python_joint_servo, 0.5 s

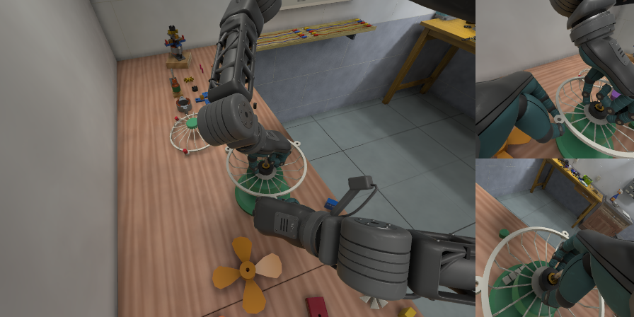R joints 60 8 -88 70 93 -99 -124, 393 0 134, 0 -1 -100, -99 -14 0, 41, tips 14 18 125, 24 73 125, 6 74 126, -10 43 56. L joints 2 35 -24 105 71 -53 2, 425 103 146, -29 -57 -77, -89 45 0, 4, tips 16 -32 124, 16 -59 126, 7 -44 63, -10 -43 56. Torso joints 484. Base. Camera 568 296 560, -21 -61 -76, -94 34 -1
right.servo_j([1.051, 0.148, -1.544, 1.230, 1.626, -1.733, -2.170])
right.gripper.move(0.041)
right.move_thumb(0.014, 0.018, 0.125)
right.move_index(0.024, 0.073, 0.125)
right.move_middle(0.006, 0.074, 0.126)
right.move_ring(-0.010, 0.043, 0.056)
left.servo_j([0.031, 0.612, -0.421, 1.838, 1.243, -0.923, 0.035])
left.gripper.move(0.004)
left.move_thumb(0.016, -0.032, 0.124)
left.move_index(0.016, -0.059, 0.126)
left.move_middle(0.007, -0.044, 0.063)
left.move_ring(-0.010, -0.043, 0.056)
torso.move(0.484)
base.move(0.000, 0.000, 0.000)

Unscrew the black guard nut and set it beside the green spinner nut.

right.servo_j([0.892, 0.472, -1.371, 1.570, 1.586, -1.202, -1.256])
right.gripper.move(0.045)
right.move_thumb(0.015, 0.017, 0.125)
right.move_index(0.024, 0.076, 0.125)
right.move_middle(0.006, 0.077, 0.126)
right.move_ring(-0.010, 0.041, 0.065)
left.servo_j([0.032, 0.611, -0.422, 1.839, 1.241, -0.924, 0.039])
left.gripper.move(0.000)
left.move_thumb(0.017, -0.041, 0.122)
left.move_index(0.017, -0.051, 0.123)
